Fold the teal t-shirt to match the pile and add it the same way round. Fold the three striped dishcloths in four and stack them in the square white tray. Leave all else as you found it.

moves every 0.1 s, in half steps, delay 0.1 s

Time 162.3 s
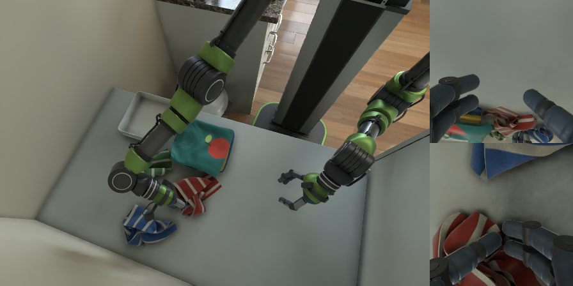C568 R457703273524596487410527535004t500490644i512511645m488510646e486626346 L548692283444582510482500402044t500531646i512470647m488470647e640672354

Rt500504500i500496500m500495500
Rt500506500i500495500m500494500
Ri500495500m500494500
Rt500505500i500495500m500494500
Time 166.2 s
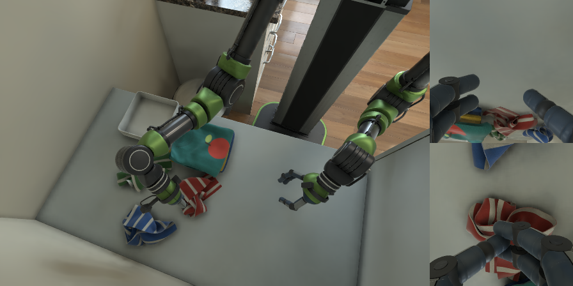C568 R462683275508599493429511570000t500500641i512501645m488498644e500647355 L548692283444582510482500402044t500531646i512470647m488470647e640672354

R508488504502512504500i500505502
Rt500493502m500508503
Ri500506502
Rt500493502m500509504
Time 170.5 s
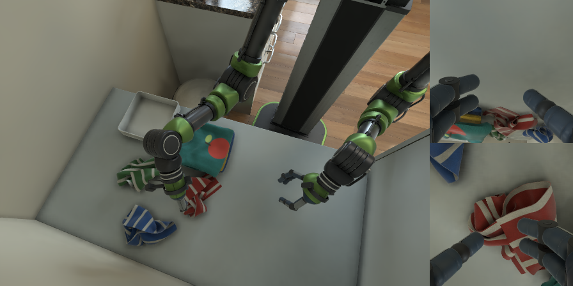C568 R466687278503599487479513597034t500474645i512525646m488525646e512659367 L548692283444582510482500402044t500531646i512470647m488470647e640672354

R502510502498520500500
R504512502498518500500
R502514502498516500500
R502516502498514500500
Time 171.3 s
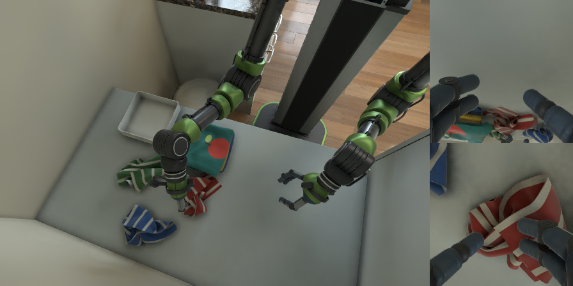C568 R466692279500599485496515599034t500474645i512525646m488525646e516662370 L548692283444582510482500402044t500531646i512470647m488470647e640672354

R502534502496506500500
R502530502
R502522502498504500500
R502516502
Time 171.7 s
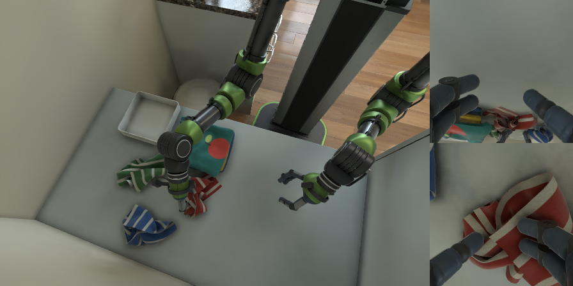C568 R466698279500599483499517599034t500474645i512525646m488525646e518663372 L548692283444582510482500402044t500531646i512470647m488470647e640672354

hold
hold
hold
hold
hold
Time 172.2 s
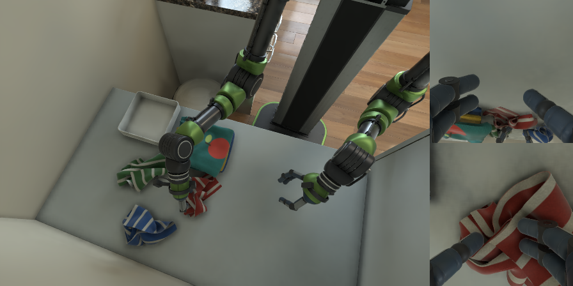C568 R466700279500599483500517599034t500474645i512524646m488525646e518663373 L548692283444582510482500402044t500531646i512470647m488470647e640672354

hold
R500504500506500500500
R502508500514500501500
R502512498522500501500
R502514498524500501500
hold
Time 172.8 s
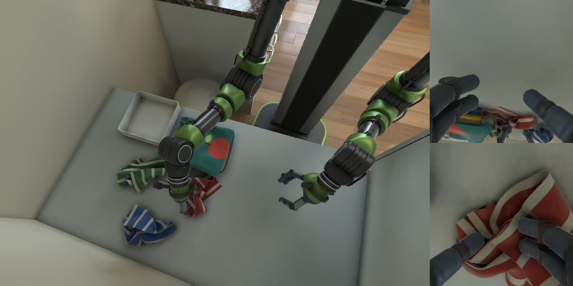C568 R466701279500600490500510600034t500474645i512524646m488525646e517662371 L548692283444582510482500402044t500531646i512470647m488470647e640672354

R502506500510500499500
Rt500502500i500499500m500499500
Rt500505499i500496499m500496499
R500498502t500508498i500494499m500494499
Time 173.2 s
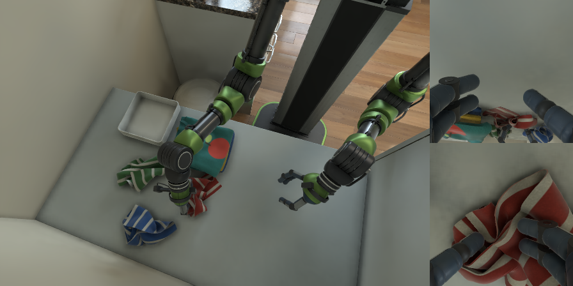C568 R466702278500600496500504600033t500474645i512524646m488525646e516661368 L548692283444582510482500402044t500531646i512470647m488470647e640672354

Rt500506499
Rt500502500
hold
Rt500499501i500500501m500500501
Rt500498501i500501501m500501501
Ri500502501m500502501
R502500502t500503500i500498500m500498500
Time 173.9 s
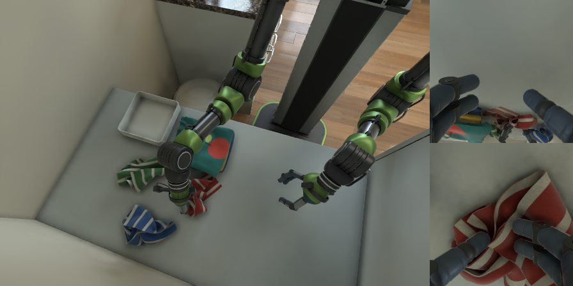C568 R466702278500600496500504600024t500479645i512520646m488520646e516661367 L548692283444582510482500402044t500531646i512470647m488470647e640672354

Rt500507498i500495499m500494499
Rt500514495i500489497m500489497
Rt500520491i500483494m500483494
R502500500t500518492i500485494m500485494
Ri500488496m500488496
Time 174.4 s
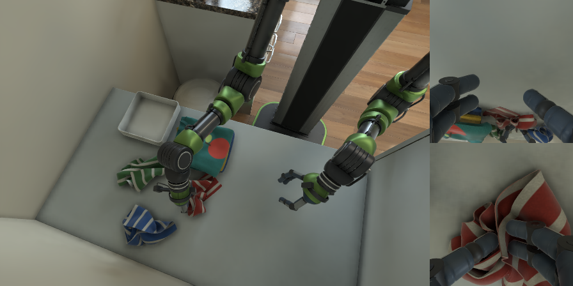C568 R466702279500600496500504600002t500492641i512511644m488511644e516661368 L548692283444582510482500402044t500531646i512470647m488470647e640672354

Rt500511496i500490497m500490497
R500500502t500514493i500487495m500487495
R500502502t500518491i500484493m500484493
Rt500519489i500483492m500483492
R502502502
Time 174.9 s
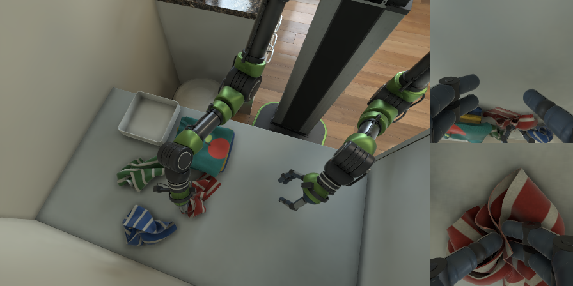C568 R466703279500600496500504600000t500492641i512509644m488509644e516661367 L548692283444582510482500402044t500531646i512470647m488470647e640672354

Rt500520489
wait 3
R502494500
R502488500
R502474500
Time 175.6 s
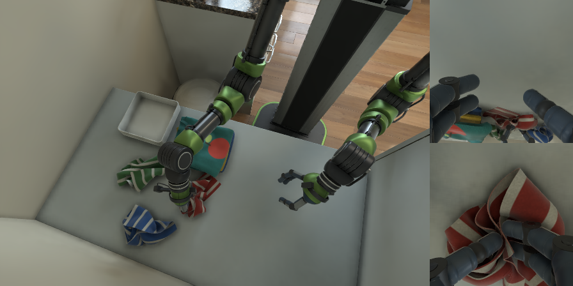C568 R466703279500600496500504600000t500492641i512509644m488509644e516661368 L548692283444582510482500402044t500531646i512470647m488470647e640672354

R502464500
R504456498
R506452498
R508452498
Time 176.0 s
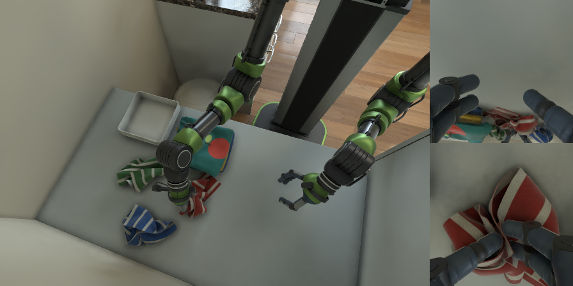C568 R466698278500600496500504600000t500492641i512509644m488509644e516660367 L548692283444582510482500402044t500531646i512470647m488470647e640672354

R510452499
R510452499498498500500
R512454499496498500500
R514454497494496500500
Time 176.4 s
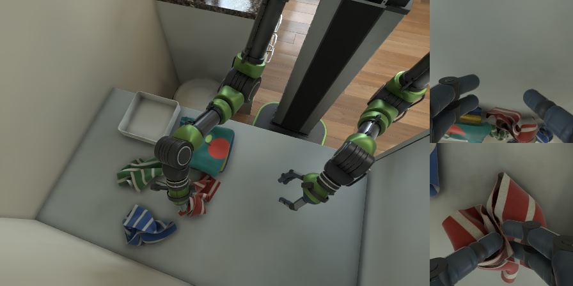C568 R467691278500600496500504600000t500492641i512509644m488509644e515660366 L548692283444582510482500402044t500531646i512470647m488470647e640672354

R516454497
R518454497496496500500
R518456497496496500500
R518462497
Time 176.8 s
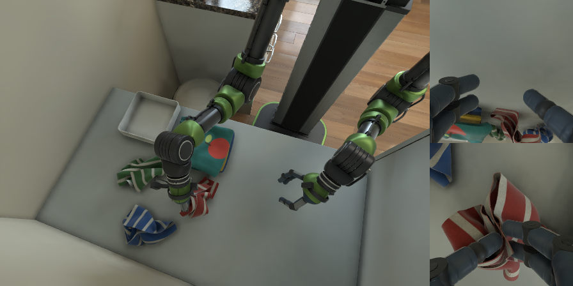C568 R469684277500600493498507600000t500492641i512509644m488509644e515660365 L548692283444582510482500402044t500531646i512470647m488470647e640672354

R514472497496498498500
R510482499
R506490500
hold
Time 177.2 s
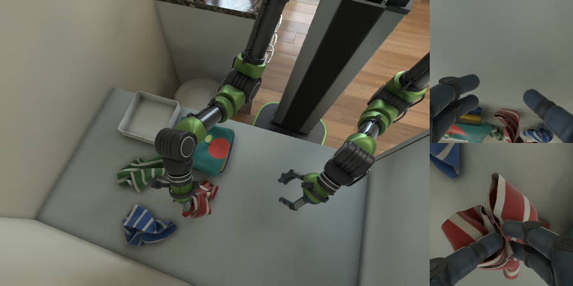C568 R471680276501600491497509600000t500492641i512509644m488509644e516659365 L548692283444582510482500402044t500531646i512470647m488470647e640672354

hold
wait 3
R500494502 L500496502
R500486502500500502500e500486498 L500486502e498488498
R500472502e500472498 L500472502e498472498
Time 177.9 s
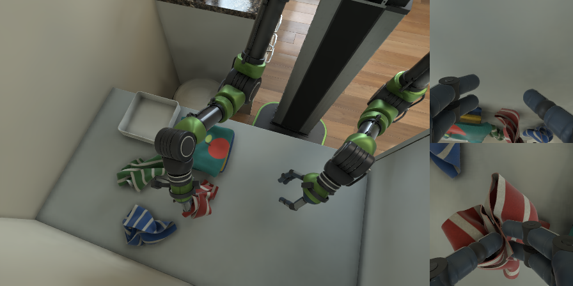C568 R471679276501600491497509600000t500492641i512509644m488509644e515659365 L548692283444582510482500402044t500531646i512470647m488470647e640672354

R502456502e500456498 L502456502e498456498
R502440502e498446498 L502442502e498448498
R502430502e498440494 L502432502e496444496
R502432502e498440496 L502432500e496442496
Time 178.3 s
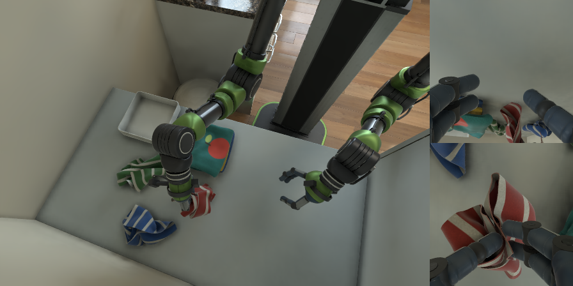C568 R471673276500600491497509600000t500492641i512509644m488509644e516654365 L548685283444582510482500402044t500531646i512470647m488470647e640667354

R502434502e498438496 L500432500e496442496
R502438502e498440498 L502438500e498442498
R502440502e498440498 L502442502e498442498
R502440502e498440498 L502442502e500442500
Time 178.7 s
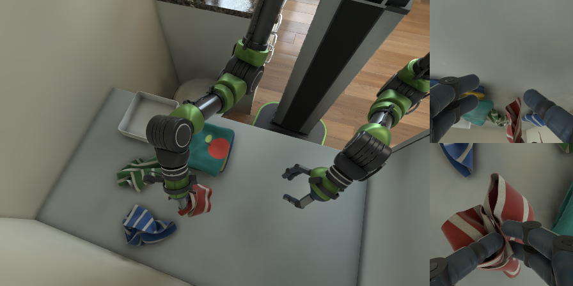C568 R471663276500600491497509600000t500492641i512509644m488509644e515645364 L548675283444582510482500402044t500531646i512470647m488470647e639658354

R502440502e498440498 L502442502e500442500
R502440502e498440498 L502442502e498442498
R502442502e498440498 L502442502e498442498
R502442500e498440498 L502442502e498442498
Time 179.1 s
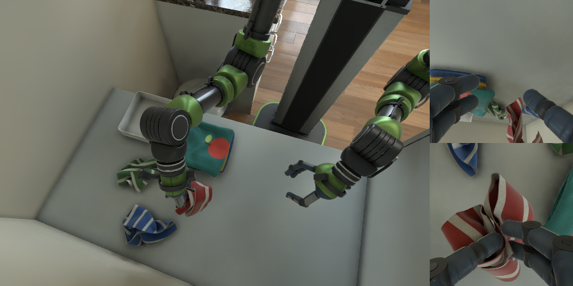C568 R471654276500600491497509600000t500492641i512509644m488509644e515636364 L548666283444582510482500402044t500531646i512470647m488470647e639649354

R502442500e498440498 L500442502e498442498
R502442502e498440498 L500442502e498442498
R502440502e498440498 L500442502e498442498
R500446502e500442500 L502446502e500442500
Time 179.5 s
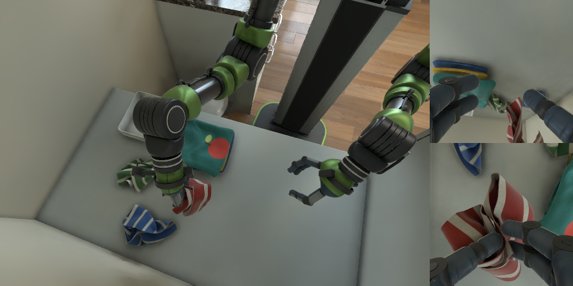C568 R471645276500600491497509600000t500492641i512509644m488509644e515627364 L548658283444582510482500402044t500531646i512470647m488470647e639640354

R500456502e500446502 L502456502e502446502
R502472502e500462502 L502472502e502462502
hold
hold
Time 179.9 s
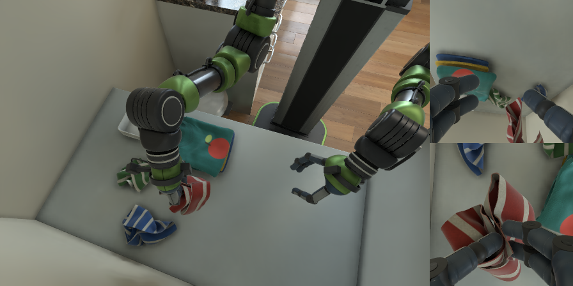C568 R471639276500600491497509600000t500492641i512509644m488509644e516619364 L548651283444582510482500402044t500531646i512470647m488470647e640631354

hold
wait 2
R510494503 L502502500500500502500
R520492507500498500500 L502506498
R537490510 L502516496500500506500
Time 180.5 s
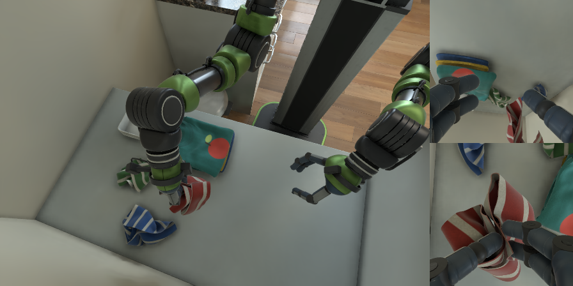C568 R472638276500600491497509600000t500492641i512509644m488509644e516618365 L548651283444582510482500402044t500531646i512470647m488470647e640631354

R551488511500496500500 L502520492500500508500
R561486514500496500500 L501526490503500510500
R567484514500496500500 L501528490503500510500
R569484514500496500500 L501530490503500510500
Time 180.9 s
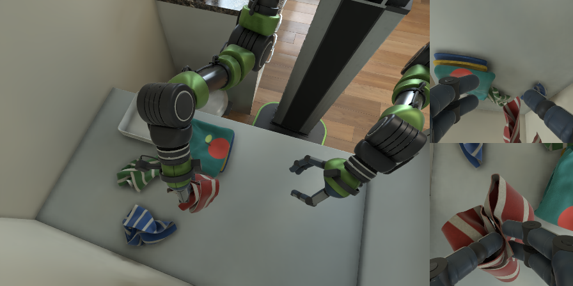C568 R478637278500600491495509600000t500492641i512509644m488509644e519620366 L547654282441580511482500402044t500531646i512470647m488470647e641631355

R569484514500494500500 L501530490501500510500
R569484514 L501530490501498510500
R567484516500494500500 L501530490500498508500
R569484516 L501530490500500508500
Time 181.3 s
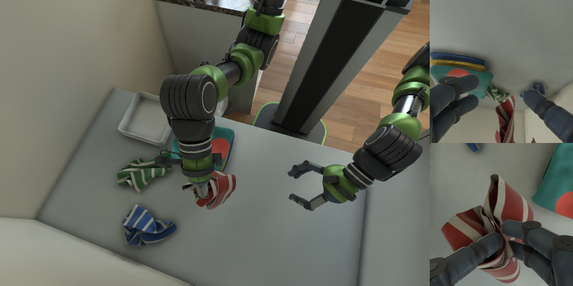C568 R488635280500600491493509599000t500492641i512509644m488509644e523622369 L547659280437577512482500402044t500531646i512470647m488470647e641631355

R569484516500496498500 L501530490500500508500
R569484514500496498500 L501530490501500510500
R565484512500496498500i500482492 L501530490501500510500
R555486513500496500500 L502526492502500508500
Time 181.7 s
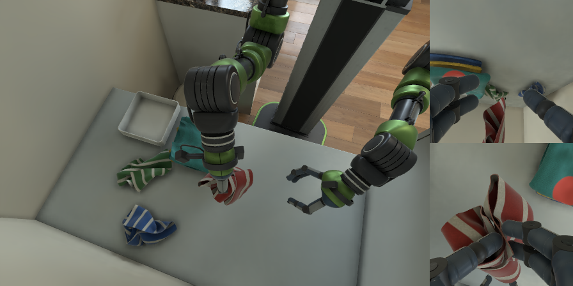C568 R499632282501600491491509599000t500493641i512509644m488509644e527624371 L547663278433574512482500402044t500531646i512470647m488470647e641631356

R543490510500496500500 L502518494502500506500
R526492506m500482492 L500510496
hold
hold
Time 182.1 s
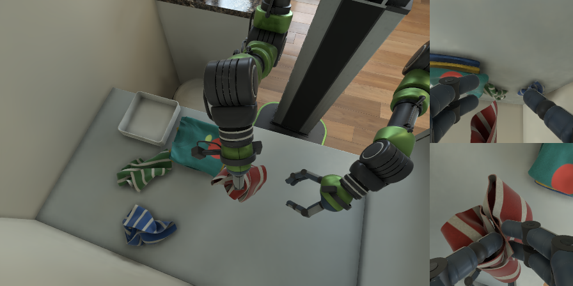C568 R506631283501600491489509599000t500492641i512509645m488509644e530625372 L547667276431571513482500402044t500531646i512470647m488470647e641631356

Ri500482491
hold
hold
hold
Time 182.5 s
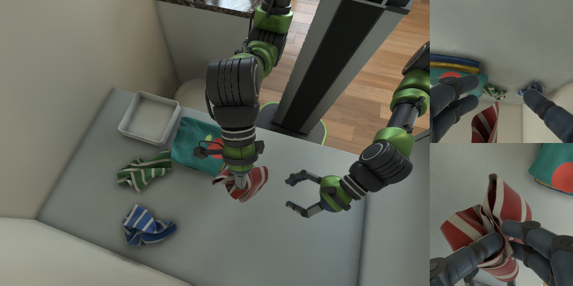C568 R507631283501600491488509599000t500492641i512509645m488509644e530625373 L547667276431571513482501402044t500531646i512470647m488470647e641631355

hold
hold
hold
hold
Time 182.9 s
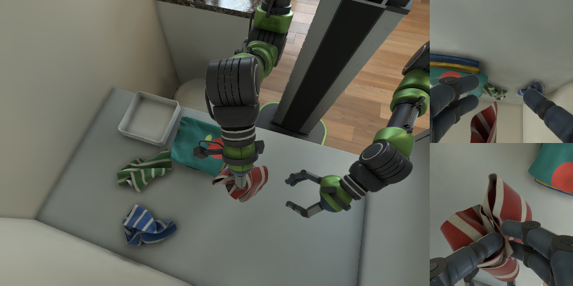C568 R507631283501600491488509599000t500492641i512509645m488509644e530625373 L547667276431571513482500402044t500531646i512470647m488470647e641631355

hold
hold
hold
hold
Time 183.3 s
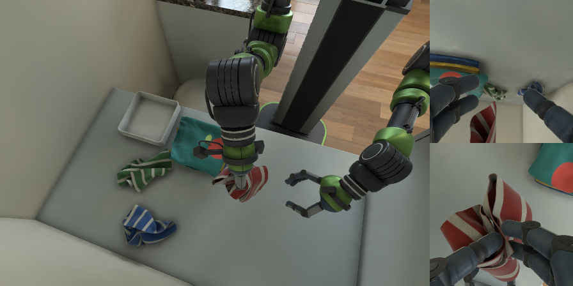C568 R507631283501600491488509599000t500492641i512509645m488509644e530625373 L547667276431571513482500402044t500531646i512470647m488470647e641631355

hold
L496498508498494504500
L491496513499488510500
L483494523497478516500
L478492529495470522500
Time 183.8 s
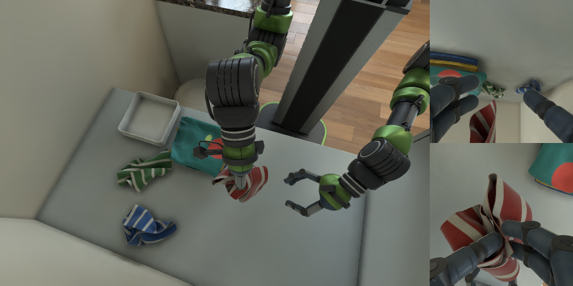C568 R507631283501600491488509599000t500492641i512509645m488509644e530625373 L546667277428569510485500401044t500531646i512470647m488470647e642631356

L472492536496464526500
L470490538496462530500
L468490540496460530500
L466490540496460532500
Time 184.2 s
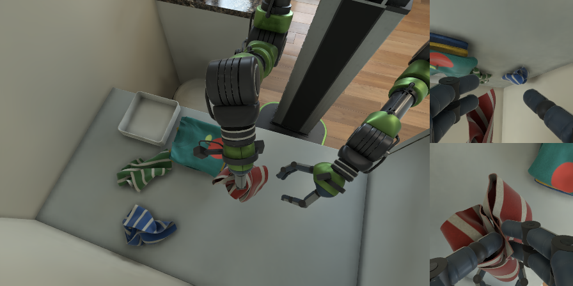C568 R507631283501600491488509599000t500492641i512509645m488509644e530625373 L542666281420559494505497400044t500531646i512470647m488470647e647630362

L466490540494462532500
L466488540494462532500
L466486538494462532500
L466484536494462532500
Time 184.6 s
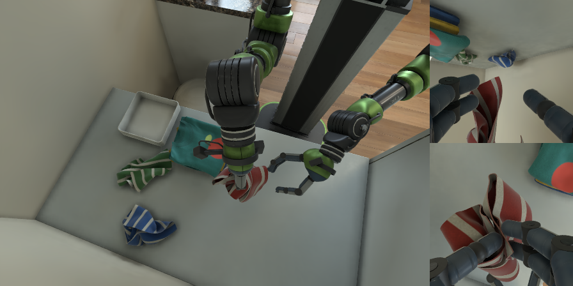C568 R507631283501600491488509599000t500492641i512509645m488509644e530625372 L536665287415546476526497403044t500531646i512470647m488470647e652630363

L472486532494466528500
L477488525495472522500
L487490517497482514500
hold
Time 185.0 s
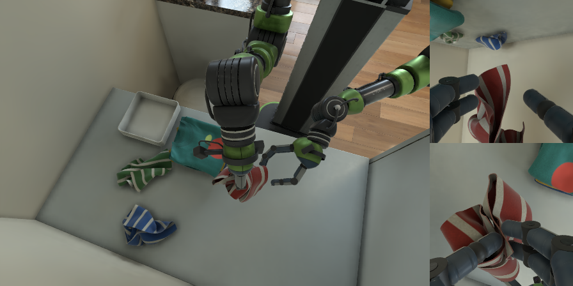C568 R507631283501600491488509599000t500492641i512509645m488509644e530625372 L532663291415533459543499410044t500531646i512470647m488470647e652630360

hold
L500498502
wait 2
L502500502500502500500
L502500500500504500500
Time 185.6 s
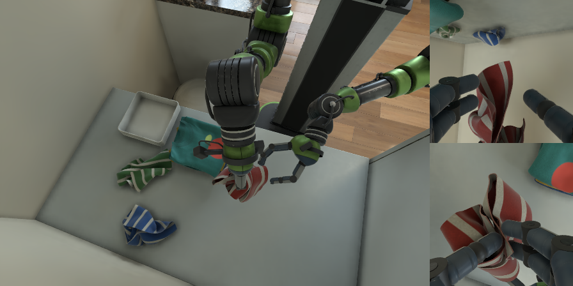C568 R507631283501600491488509599000t500492641i512509645m488509644e530625372 L531662292415531457545500411044t500531646i512470647m488470647e651630359

L506500498500510498500
L506498496500514498500
L508498494502520496500
L510498491502522494500
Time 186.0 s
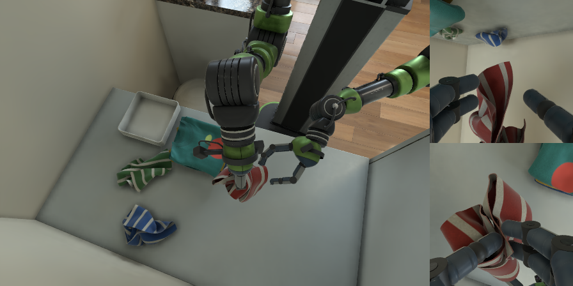C568 R506631283501600491488509599000t500492641i512509645m488509644e530625372 L532663291414532460542500409044t500531646i512470647m488470647e652630360

L507498490502526494500
L507498490500526494500
L505498488500528494500
L503498488500528494500
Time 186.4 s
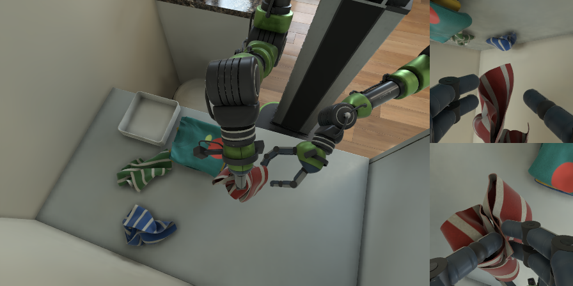C568 R507631283501600491488509599000t500492641i512509645m488509644e530625372 L533663290411535472530500404044t500531646i512470647m488470647e653630362

L501496486502528494500
L501496486502528494500
L499494484502528494500
L499496484500528494500
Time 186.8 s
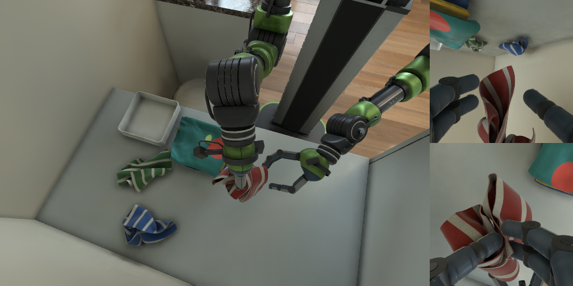C568 R507631283501600491488509599000t500492641i512509645m488509644e530625372 L533663288409538486515500401044t500531646i512470647m488470647e651630363

L499496484500528494500
L497496484500528494500
L497496484500528494500
L495498484500528494500
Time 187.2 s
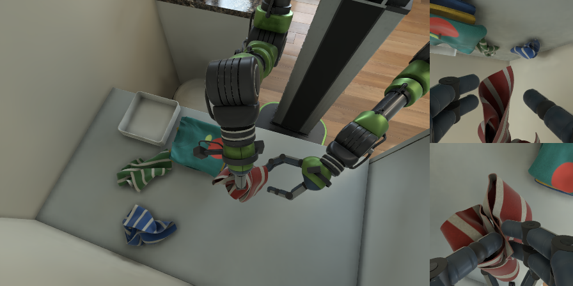C568 R507631283501600491488509599000t500492641i512509645m488509644e530625372 L532663286409542500500500400044t500531646i512470647m488470647e647630361

L491498482500528494500
L485498481500528496500
L479498479498530496500
L475498479498530496500
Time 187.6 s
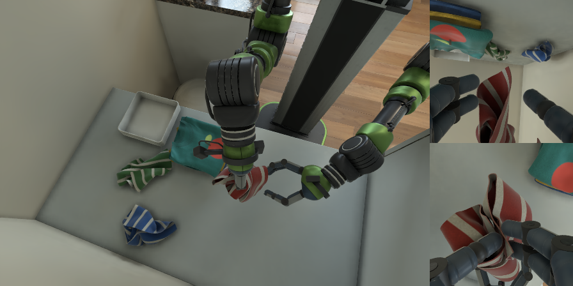C568 R507631283501600491488509599000t500492641i512509645m488509644e530625372 L531663283411544513486501401044t500531646i512470647m488470647e642631356

L471500484498530496500
L469502490498528496500
L466508498
L462512506500512498500
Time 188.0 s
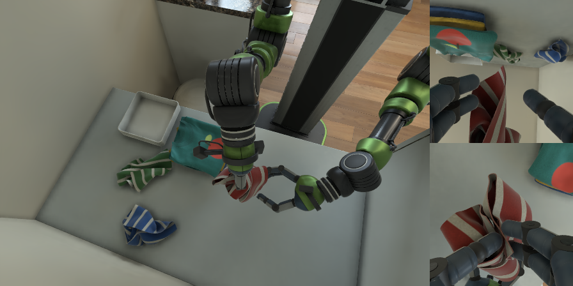C568 R506631283501600491488509599000t500492641i512509645m488509644e530625373 L527663280415546526470500405044t500531646i512470647m488470647e635630348

L461516512
R502498504 L463518516
L469516514
L479514511
